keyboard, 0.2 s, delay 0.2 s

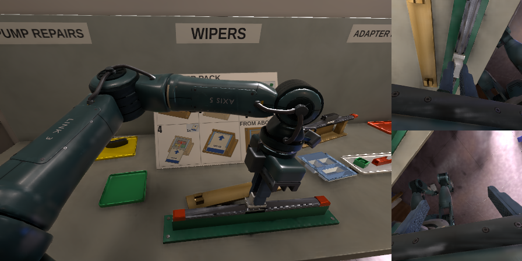R 382 125 19, 0 100 0, 91 0 -41, 110. L 131 298 252, -10 99 -1, 11 0 -99, 12. Base. Head 24 29. Camera 385, 0 49 87, 100 0 0

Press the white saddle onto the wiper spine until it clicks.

L> a1 f7 l1 x12
